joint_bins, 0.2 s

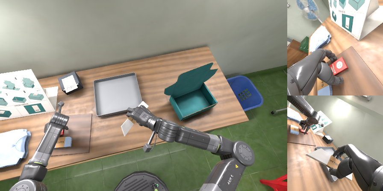R joints 36 69 -27 131 52 -51 32, 467 -230 194, 37 17 -91, 83 39 41, 36, tips 14 21 124, 24 73 126, 6 73 125, -10 43 56, -22 41 51. L joints 85 6 -98 38 55 -86 107, 668 192 27, 0 0 -100, -36 -93 0, 68, tips 15 -5 125, 23 -88 125, 6 -88 125, -10 -40 66, -21 -39 59. Torso joints 255. Base. Camera 241 -187 910, 40 -18 -90, -46 -89 -3

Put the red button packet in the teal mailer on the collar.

128 128 128 128 128 128 128 58 128 128 128 128 128 128 128 128 128 128 128 128 128 128 128 128 128 128 128 128 128 128 159 128 127 128 128 130 128 128 130 128 128 128 128 128 128 128 128 128 128 128
